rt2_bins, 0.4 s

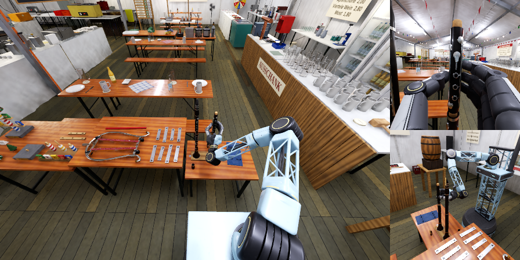R 816 60 452, 97 -9 23, -9 -100 -1, 20, tips 0 -22 175, 30 21 178, 0 21 178, -30 20 178. Base. Camera 21 205 1208, 70 1 -71, 1 -100 0

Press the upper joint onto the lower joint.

0 128 128 125 128 128 128 246 128 128 128 128 128 128 128 128 127 128 128 128 128 128 128
